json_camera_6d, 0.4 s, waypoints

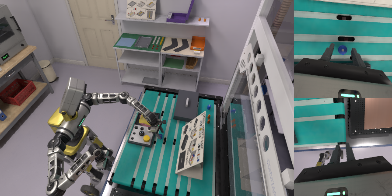R -244 454 1231, 28 72 63, -10 68 -73, 18. L 113 299 1543, 40 75 52, -43 66 -62, 54. Base. Camera 1370, -4 -70 -71
{"right": {"position": [-0.244, 0.454, 1.231], "rotation": [0.954, -0.139, -0.266, -0.103, 0.679, -0.726], "gripper": 0.018}, "left": {"position": [0.113, 0.299, 1.543], "rotation": [0.807, -0.024, -0.590, -0.431, 0.658, -0.617], "gripper": 0.054}, "base": [0.000, 0.000, 0.000]}

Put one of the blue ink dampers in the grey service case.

{"right": {"position": [-0.244, 0.454, 1.231], "rotation": [0.954, -0.139, -0.266, -0.103, 0.679, -0.726], "gripper": 0.018}, "left": {"position": [0.113, 0.309, 1.553], "rotation": [0.806, -0.025, -0.591, -0.432, 0.658, -0.617], "gripper": 0.031}, "base": [0.000, 0.000, 0.000]}
